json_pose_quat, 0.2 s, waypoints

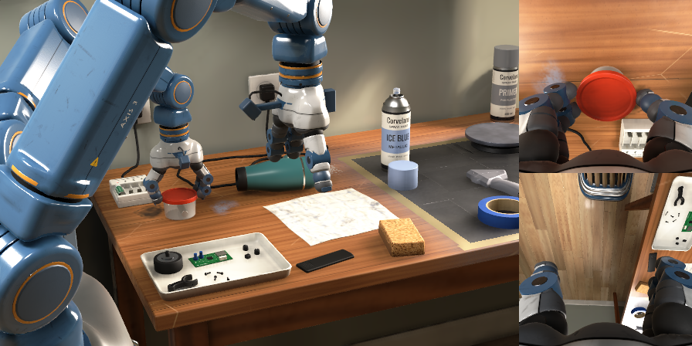R 446 18 295, 0 0 -100, 0 100 0, 115, tips 0 -72 116, 15 70 117, -15 70 117. L 403 585 55, 2 2 -100, -100 -2 -2, 70, tips 0 48 116, 15 -43 117, -16 -44 117. Camera 5 -1050 712, 31 88 -35, 94 -34 -3
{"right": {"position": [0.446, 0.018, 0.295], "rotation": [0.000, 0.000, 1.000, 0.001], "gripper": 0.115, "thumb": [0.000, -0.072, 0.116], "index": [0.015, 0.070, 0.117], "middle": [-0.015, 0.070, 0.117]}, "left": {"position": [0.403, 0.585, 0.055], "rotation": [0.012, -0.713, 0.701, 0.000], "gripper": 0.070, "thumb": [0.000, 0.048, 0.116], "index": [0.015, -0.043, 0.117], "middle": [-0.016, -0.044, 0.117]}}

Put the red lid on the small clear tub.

{"right": {"position": [0.447, 0.019, 0.295], "rotation": [0.000, 0.000, 1.000, 0.000]}, "left": {"position": [0.401, 0.585, 0.043], "rotation": [0.003, -0.713, 0.701, -0.003], "gripper": 0.054, "thumb": [0.000, 0.037, 0.115], "index": [0.014, -0.036, 0.117], "middle": [-0.015, -0.036, 0.117]}}
